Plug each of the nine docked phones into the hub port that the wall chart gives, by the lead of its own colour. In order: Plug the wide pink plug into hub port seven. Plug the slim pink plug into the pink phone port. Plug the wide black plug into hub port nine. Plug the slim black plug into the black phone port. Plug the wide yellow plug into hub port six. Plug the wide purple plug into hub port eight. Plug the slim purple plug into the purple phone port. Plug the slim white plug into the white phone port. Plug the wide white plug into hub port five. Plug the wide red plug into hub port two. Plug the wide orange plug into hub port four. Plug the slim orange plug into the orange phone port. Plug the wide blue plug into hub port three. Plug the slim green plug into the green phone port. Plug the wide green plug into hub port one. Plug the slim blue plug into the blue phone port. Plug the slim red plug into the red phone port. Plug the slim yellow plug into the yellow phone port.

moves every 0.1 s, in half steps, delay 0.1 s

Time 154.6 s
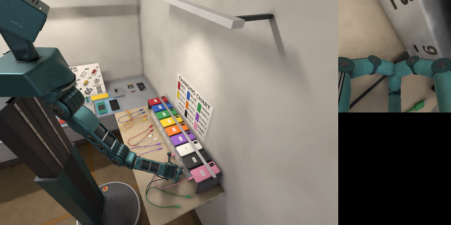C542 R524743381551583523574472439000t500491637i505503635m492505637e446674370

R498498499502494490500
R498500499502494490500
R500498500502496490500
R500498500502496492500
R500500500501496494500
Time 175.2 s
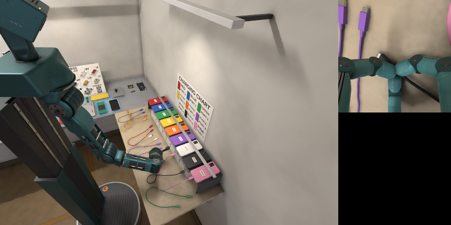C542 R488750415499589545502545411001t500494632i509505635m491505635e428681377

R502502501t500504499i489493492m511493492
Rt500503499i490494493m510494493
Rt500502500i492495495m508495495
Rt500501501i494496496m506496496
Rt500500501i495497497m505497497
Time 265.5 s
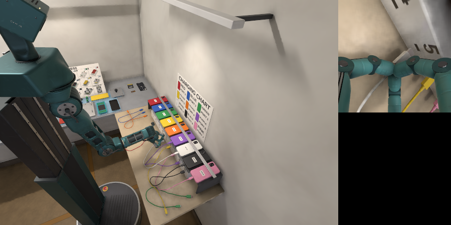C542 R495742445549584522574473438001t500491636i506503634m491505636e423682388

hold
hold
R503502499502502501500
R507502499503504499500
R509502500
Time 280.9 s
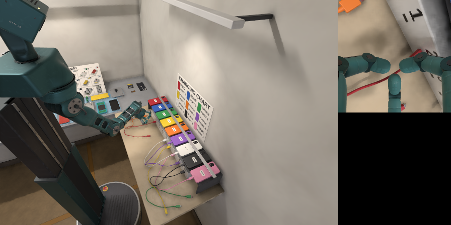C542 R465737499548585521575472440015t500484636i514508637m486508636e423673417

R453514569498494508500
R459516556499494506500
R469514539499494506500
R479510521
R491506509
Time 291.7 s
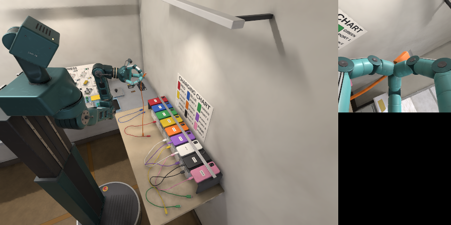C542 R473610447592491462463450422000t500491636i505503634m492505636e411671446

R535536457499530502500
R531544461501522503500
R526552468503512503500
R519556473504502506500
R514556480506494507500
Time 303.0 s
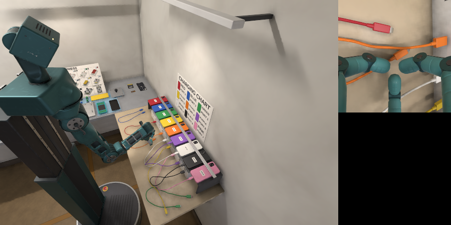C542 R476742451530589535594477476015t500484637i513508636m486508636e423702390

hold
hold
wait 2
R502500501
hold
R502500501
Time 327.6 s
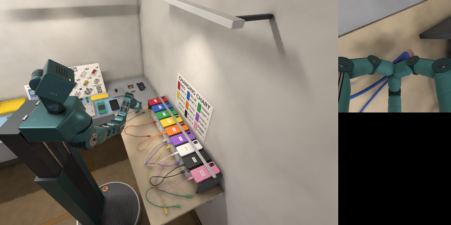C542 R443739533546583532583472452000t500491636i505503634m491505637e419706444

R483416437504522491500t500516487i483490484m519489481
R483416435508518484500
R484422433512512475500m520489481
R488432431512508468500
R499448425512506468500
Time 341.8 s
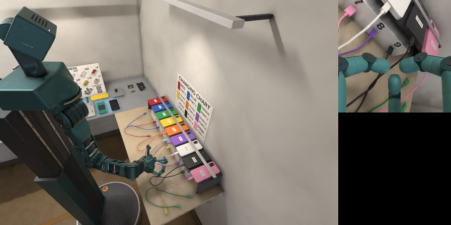C542 R506717377583549526546465419016t500484636i514508636m486508637e411698376

R530498397502508505500
R530500397501508507500
R530502397501508507500
R526506404500506509500
R523514416499506513500
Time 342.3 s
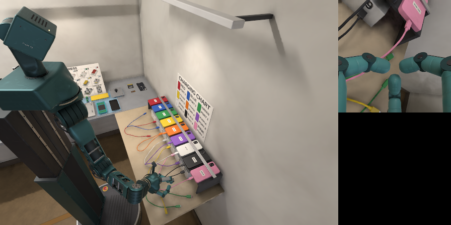C542 R512717352582552523543469415016t500484636i514508636m486508637e423695364

R518528442494506522500
R512540468488506530500
R508550488484506535500
R504554495484504535500
R503554497485504533500
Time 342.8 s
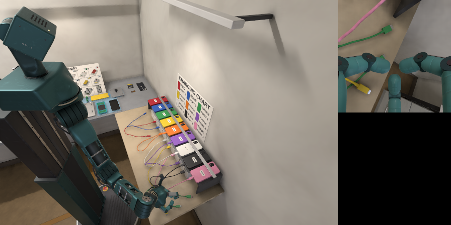C542 R516726337570570515545473415016t500484636i514508636m486508637e434690355

R504550495486504531500
R504542495488504525500
R502532496491504520500
R500522500493502515500
R500516500495500511500
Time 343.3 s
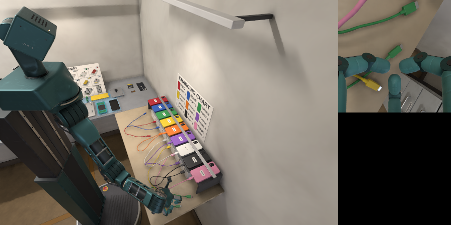C542 R517739336550587504549476416016t500484636i514508636m486508637e441687355

R500508500497500505500
hold
R500500500
hold
R502502501
R510514502
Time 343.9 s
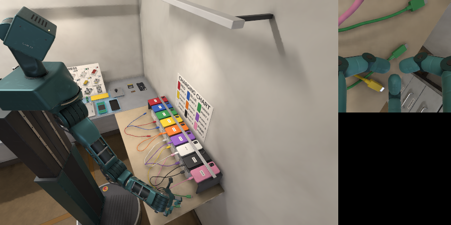C542 R517742336545589502550477417016t500484636i514508636m486508637e443686355

R517526501502498501500
R517528501502496501500
R513522500
R509518500
R504514500
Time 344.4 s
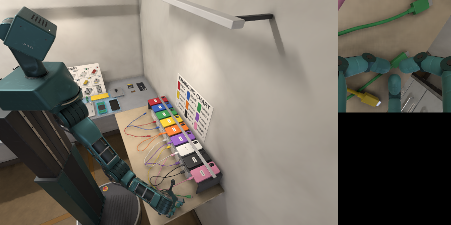C542 R520748336545589504552478417016t500484636i514508636m486508637e447683353

hold
hold
hold
hold
hold
R499502502
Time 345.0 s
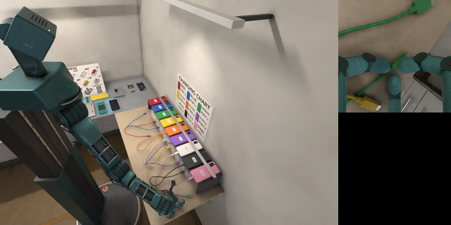C542 R521749336545589504551478417016t500484636i514508636m486508637e448682353

hold
R500500500
Rm501500500
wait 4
Rt500501500i499499500m501499500
R501502498t500505500i496498500m504498500
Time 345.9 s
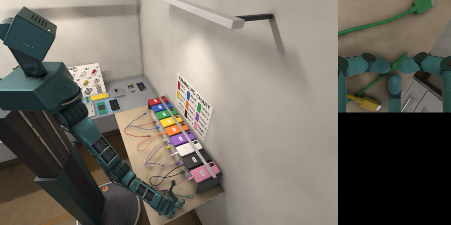C542 R521749336545589504551478417015t500484636i514508636m486508636e448682353

hold
R500502500t500502499i497498498m503498498
Rt500506496i492495494m508495494
Rt500510493i487492489m513492489
Rt500507496i492495495m509495494
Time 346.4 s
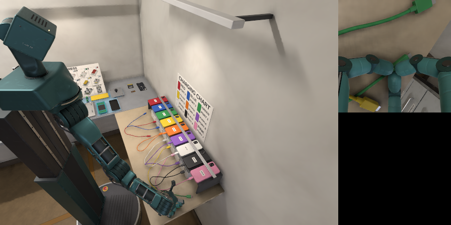C542 R521750336545589504551477417003t500489635i507504633m491505635e448682353

hold
Rm509495494
Rt500505497i496498498m508495495
hold
R501494503500500496500t500509494i491495494m513492490
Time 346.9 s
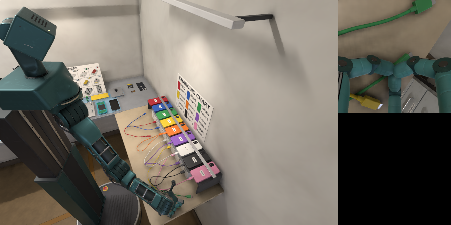C542 R521750336545589504551477417001t500490636i506503633m491505636e448682353

R500484504501502489500t500511492i489494491m515491487
R504472506503500484500t500512491i488493490m516491486
R512458508503498479500m517490486
R524438511503498475500m517490485
R533420515502500472500t500513491i487493489
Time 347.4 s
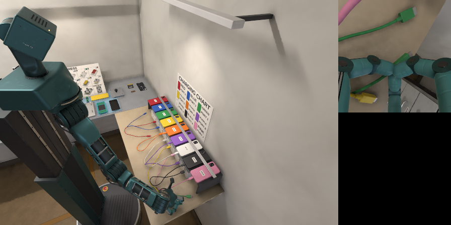C542 R523742338557582505548472417001t500490636i505503634m491505636e443686355

R535412516502500468500t500513490m518490484
R532408517503500464500t500515489i485491486m519489482
R523406517503500464500t500515488m520488481
R516402518503498464500
R506402520505498465500i484491485
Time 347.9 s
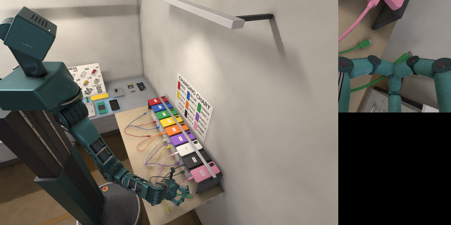C542 R531716342579561506538460416000t500490636i505503634m491505637e439689358

R499402522505500465500
R493402521502500466500
R488400521502500468500
R486400520502500472500
R487400518503500475500
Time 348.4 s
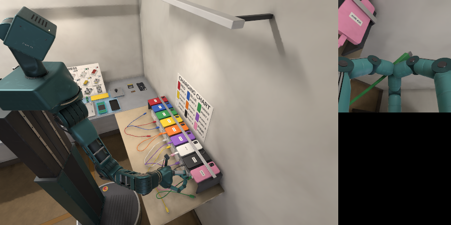C542 R530688348594534508524453415000t500491636i505503634m491505637e433692360

R489400519504500478500
R489400519503500479500
R489400519502498481500
R490400517501498483500
R493400515501498483500
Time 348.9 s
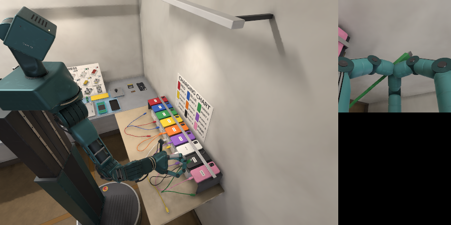C542 R527660353598516509515451414000t500491636i505503634m491505637e434691359

R496398514502498481500
R497396512502494481500
R498396510501488483500
R499400506503482484500
R499404506504478482500
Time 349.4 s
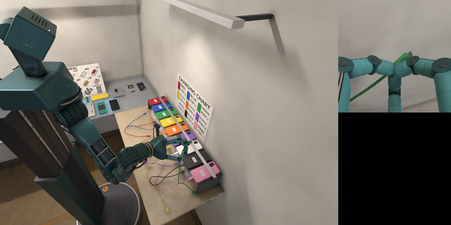C542 R526632357599500515513450415000t500491636i505503634m491505637e445683351

R500404504504482486500
R500408504502490492500
R499416506499496497500
R499426506499498502500
R500440504500500504500
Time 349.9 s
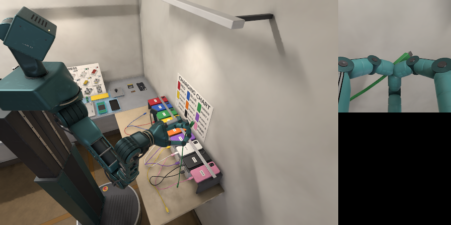C542 R526606358596493526519450416000t500491636i505503634m491505637e460665338

R501456503
R499470502
R499480502
R500488500
R500492500
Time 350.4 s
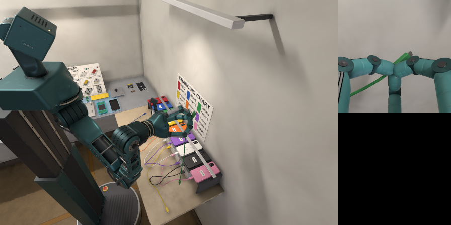C542 R526598359596494526520450416000t500491636i505503634m491505637e464658336

hold
R500498500
hold
hold
R473500536500498500500
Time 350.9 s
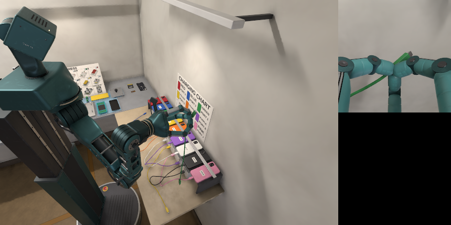C542 R526597359596494526519450415000t500491636i505503634m491505637e465657335

R447500568499496497500
R447498568500490496500
R459498552502482496500
R465498543501472498500
R465498543501466498500
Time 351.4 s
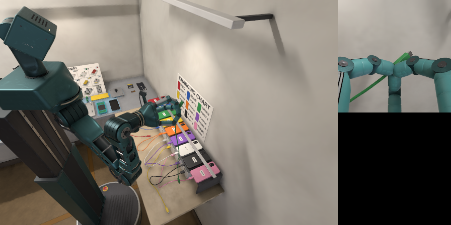C542 R515597373593492535526450418000t500491636i505503634m491505637e465659339

R460498550501462498500
R455500559500462500500
R453498564500462500500
R451498568500464500500
R453498569500464500500
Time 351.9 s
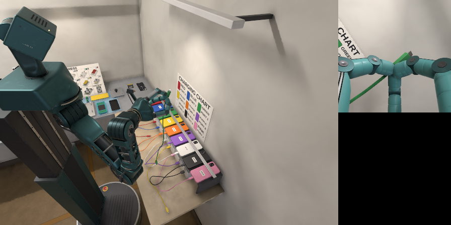C542 R503597389576491564552450431000t500491636i505503634m491505637e466659340

R456498568500462500500
R458500567500462500500
R463502567500464500500
R466502570500464500500
R467502573498464499500
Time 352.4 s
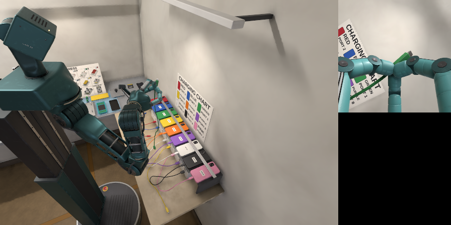C542 R491597408550491586572450452000t500491636i505503634m491505637e472659350

R470502574498468499500
R474502576500472500500
R476504577500480500500
R477506580500488500500
R480506581
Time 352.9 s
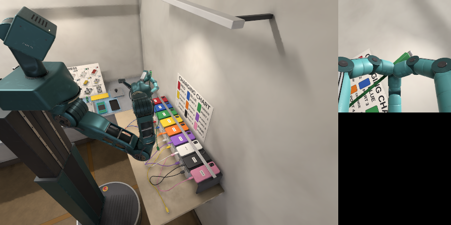C542 R483598429527491596582450472000t500491636i505503634m491505637e476659368

R481506584500498500500
R483504585
R486506584
R488506585
R488506583
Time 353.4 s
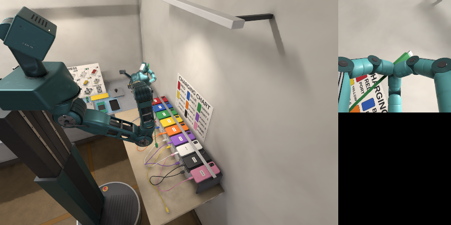C542 R478599453526491596582450473000t500491636i505503634m491505637e475661389

R487506580500502500500
R488506578500506500500
R490506575499512502500
R489506572499518502500
R488506569500524500500
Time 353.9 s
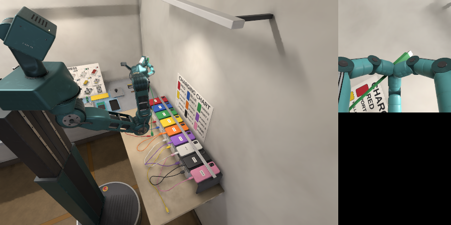C542 R476601474532492595581450469000t500491636i505503634m491505637e468663409

R488506565500528500500
R488506560500530500500
R488506556497530501500
R490506550497530503500
R491508544497532503500
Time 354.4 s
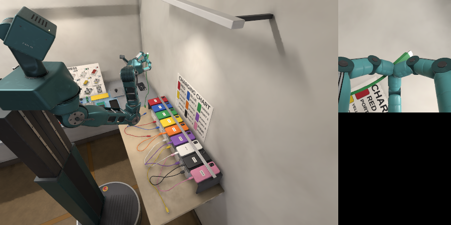C542 R473603491554493584571450450000t500491636i505503634m491505637e452664428

R491510540497532503500
R490512537496530505500
R489516533495530506500
R489520528492530507500
R487524525492528507500
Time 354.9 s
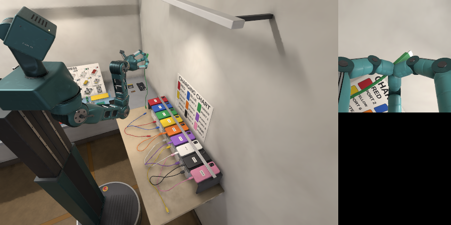C542 R471607501576499565556450434000t500491636i505503634m491505637e435664441

R486530522493528510500
R485538517492530514500
R484546517491528516500
R484558515493522515500
R484568510496518509500
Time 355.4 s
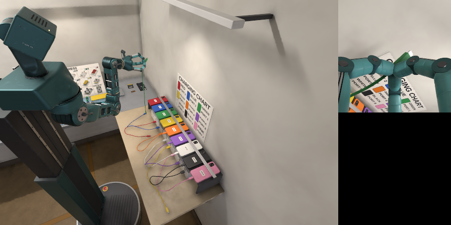C542 R468618506589513543544450425000t500491636i505503634m491505637e420663446

R486566507498520504500
R489558506499522502500
R487544505500518500500
R488534503501512498500
R490522502
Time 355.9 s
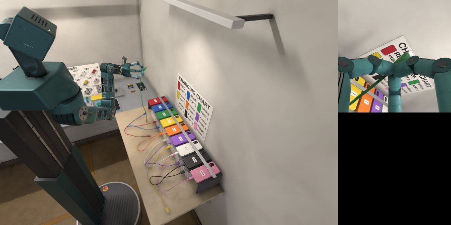C542 R464633508595516527531450419000t500491636i505503634m492505637e412670442

R491514500
R494508499
R496506498
hold
R498500499
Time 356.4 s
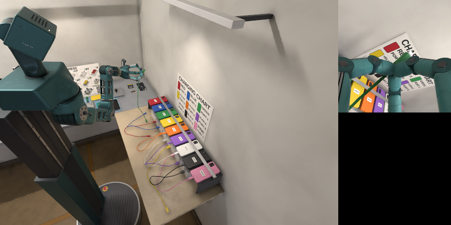C542 R462636508595515526530451418000t500491636i505503634m492505637e410672440

hold
hold
R500500500
hold
hold
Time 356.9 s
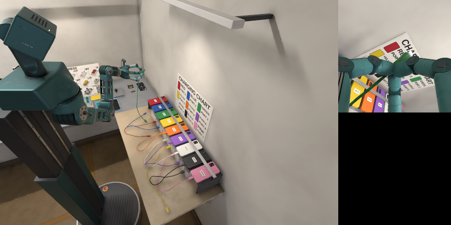C542 R462636508595515526530451418000t500491636i505503634m492505637e410672440

hold
hold
hold
hold
hold
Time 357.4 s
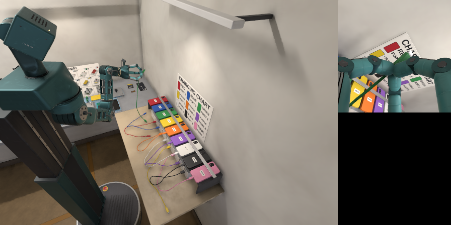C542 R462636508595515526530451418000t500491636i505503634m492505637e410672440

hold
R496514498497500505500
R491530496497500512500
R485552493496498518500
R482572492495494520500
R483588490493486519500
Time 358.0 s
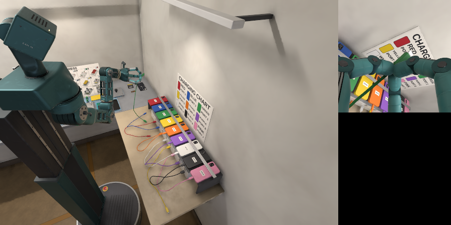C542 R460645507593525526536452420000t500491636i505503634m492505637e410673438

R484596491493480519500
R490600493492480523500
R494602495487484527500
R500600496486492531500
R505598494485496533500
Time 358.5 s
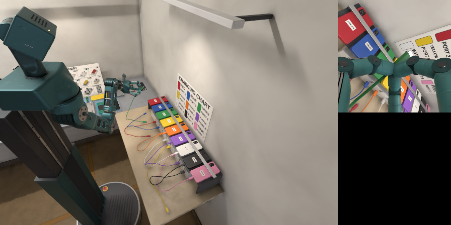C542 R456675505579550536559456432000t500491636i505503634m492505637e413684425

R511592490485498533500
R516586485484500535500
R523582478485500533500
R529580469486500531500
R534580460488500525500
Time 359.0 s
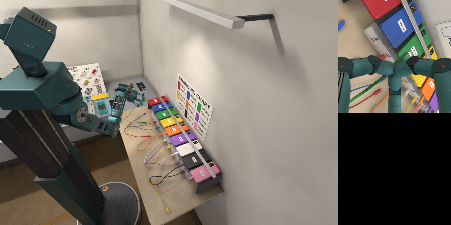C542 R460697501562573528570466437000t500491636i505503634m492505637e419685422

R535576452492500518500
R536574446495500511500
R538568447497500507500
R541558459497500505500
R541544477497500505500
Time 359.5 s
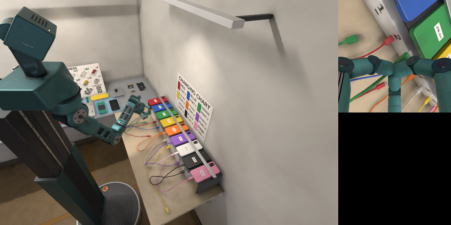C542 R470717488551583524574472439000t500491636i505503634m492505637e423690411

R535526496497502505500
R528512506
R515502507
hold
R500498500
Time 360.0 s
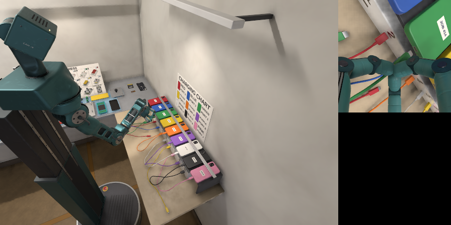C542 R477722487549584522574473438000t500491636i505503634m492505637e427689410

hold
hold
R504500502497502503500
R507500503494502504500
R507500503
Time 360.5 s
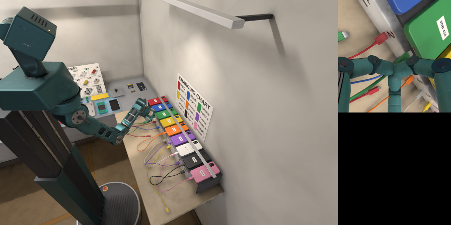C542 R477722487548585520574473438000t500491636i505503634m492505637e427688411

R507502503
R509500504
R510498507
R512498508
R516500508
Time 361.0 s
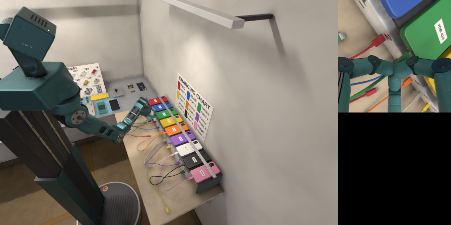C542 R479722488547586519574473439000t500491636i505503634m491505637e429687414

R520500509
R520498509
R520498509501502498500
R515500507
R509498504
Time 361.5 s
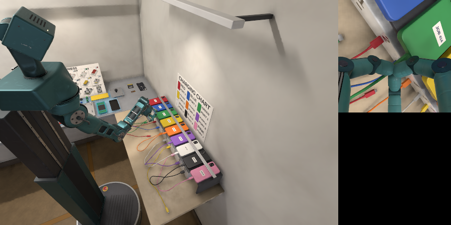C542 R480723489547586519574473438000t500491636i505503634m491505637e430686415

R504498502
R502500501
R500500500
hold
hold
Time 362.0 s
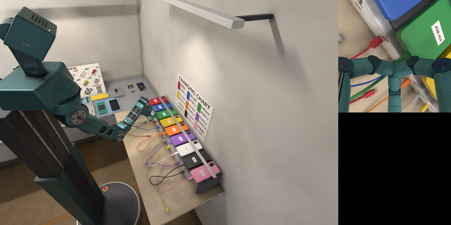C542 R480722489548586519574472438000t500491636i505503634m491505637e430686414

R500500500
Rt500515488
Rt500510491i489494490m515491486
Rt500501497i500500498m504498495
Rt500494500i508504502m496502499
Rt500493501i508505503m494503500
Rt500493501i507504503m494504501
Rt500497500m496502501
Rt500500499m499501500
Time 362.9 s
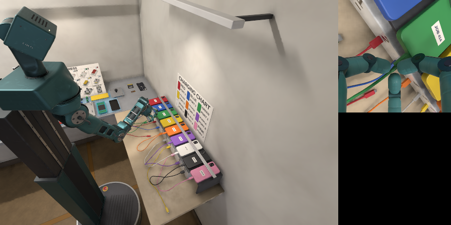C542 R480722489548586519573472438014t500484637i512507636m487508636e430686414

R498498499t500501500
R493494497
R484488491
R472480485500502500500
R460476486499506502500
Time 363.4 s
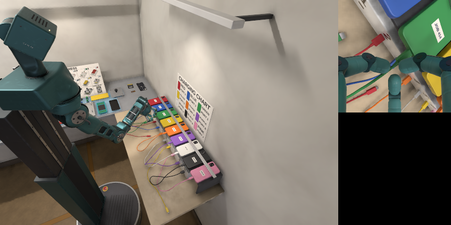C542 R478720487548586519573473438016t500484636i513508637m486508636e429687413

R447482511499514502500
R438494540500520504500
R437520550500524504500
R445548547500526504500
R456570535500526504500
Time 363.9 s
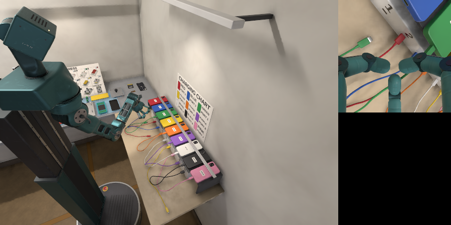C542 R463721494548587511563474427015t500484636i513508637m486508636e423687416

R468578523502524505500
R475574515503520503500
R481562513503516503500
R484544510501512503500
R491528505501508503500
